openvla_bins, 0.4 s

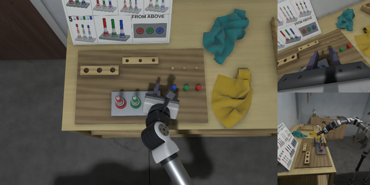R 88 -14 863, 18 -60 78, 98 20 -7, 35. Base. Camera 1001, -2 -22 -97

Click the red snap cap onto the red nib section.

193 129 158 135 131 134 82 128 128 128
